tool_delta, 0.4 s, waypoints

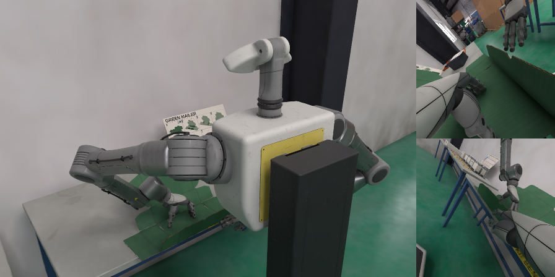R 131 921 1180, -17 99 3, -97 -17 15, 40, tips 30 104 101, 29 155 105, 3 166 110, -19 156 106. L -142 909 1272, 1 100 2, -78 2 -62, 99, tips 9 6 134, 25 -108 135, 7 -109 135, -11 -109 131. Base. Camera 1726, -1 39 92, 100 3 0

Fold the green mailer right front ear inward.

R466464496504500502499t500500500i500500500m501499500r500500500 L502501509498501501503t500501500i500500500m502496501r500499500 B500500500
